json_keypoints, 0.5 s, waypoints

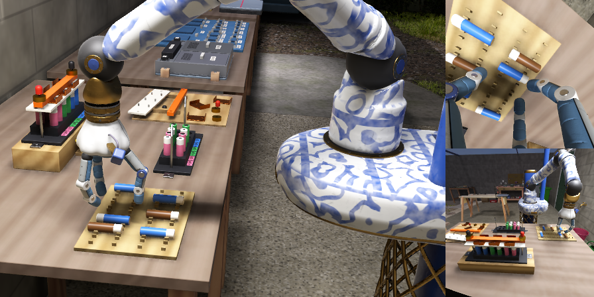R 539 190 65, 1 -3 -100, 100 2 1, 53, tips 0 -61 146, 18 10 147, -18 10 147. Base. Camera 269 1100 557, 6 -92 -39, -99 -9 5
{"arm": {"points": [537.4, 192.6, 185.0, 502.3, 188.7, 64.6, 575.2, 190.4, 65.4], "thumb": [0.0, -61.2, 146.5], "index": [18.4, 10.3, 146.9], "middle": [-18.4, 10.2, 147.0]}, "base": [0.0, 0.0, 0.000]}

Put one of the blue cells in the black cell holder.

{"arm": {"points": [539.1, 196.1, 157.5, 504.3, 193.9, 37.0, 577.7, 194.6, 38.1], "thumb": [0.0, -61.4, 146.5], "index": [18.7, 10.6, 146.6], "middle": [-19.1, 9.6, 147.6]}, "base": [0.1, -0.1, 0.000]}
